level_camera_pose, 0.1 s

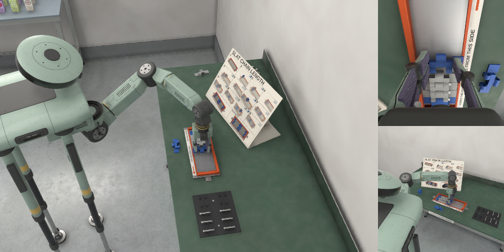R 51 1430 1206, 0 100 0, -99 0 -14, 42. Base. Camera 2349, 0 73 68, 100 1 0
R513858551500600500401500486042 B500500500

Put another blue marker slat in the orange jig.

R513858552500600500401500486034
